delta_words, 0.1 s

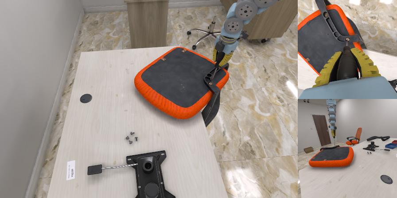R 330 590 700, 3 100 10, 54 6 -84, 17. Base. Camera 854, -1 78 63, 100 2 0

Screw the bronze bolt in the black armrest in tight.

R right 2 away 7 tipnear 3 ccw 14 close 13 B500500500
